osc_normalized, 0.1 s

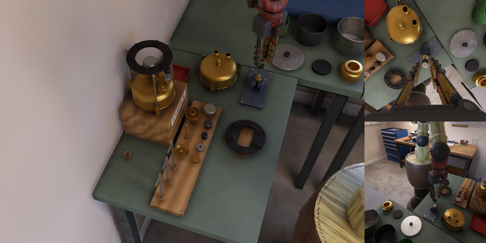R 577 -227 156, 0 0 -100, -16 -99 0, 28. Camera 83 616 1162, 41 -40 -82, -71 -70 -2

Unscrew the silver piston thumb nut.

[-0.002, 0.002, 0.002, 0.000, 0.000, 0.000, 1.00]
